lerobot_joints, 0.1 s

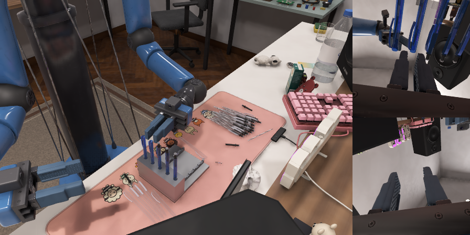R joints 45 5 92 92 -105 -82, 465 -297 986, 50 87 0, -87 50 0, 40. L joints -13 -3 90 92 -67 -94, 443 -80 923, 17 -99 1, 99 17 0, 15. Torso joints 674. Base. Camera 792 -404 1375, -50 58 -64, 76 65 1
{"right_j1.pos": 45.2, "right_j2.pos": 4.8, "right_j3.pos": 92.3, "right_j4.pos": 91.9, "right_j5.pos": -104.9, "right_j6.pos": -82.3, "right_grip.pos": 43, "left_j1.pos": -13.1, "left_j2.pos": -2.9, "left_j3.pos": 89.5, "left_j4.pos": 91.8, "left_j5.pos": -67.0, "left_j6.pos": -93.9, "left_grip.pos": 15, "t1.pos": 673.6, "forward.pos": 0.0, "left.pos": 0.0, "turn_left.pos": 0.0}

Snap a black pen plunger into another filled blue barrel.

{"right_j1.pos": 45.2, "right_j2.pos": 4.8, "right_j3.pos": 92.3, "right_j4.pos": 91.9, "right_j5.pos": -104.9, "right_j6.pos": -82.3, "right_grip.pos": 43, "left_j1.pos": -13.1, "left_j2.pos": -2.9, "left_j3.pos": 89.5, "left_j4.pos": 91.8, "left_j5.pos": -67.0, "left_j6.pos": -93.8, "left_grip.pos": 15, "t1.pos": 673.7, "forward.pos": 0.1, "left.pos": 0.0, "turn_left.pos": 0.0}
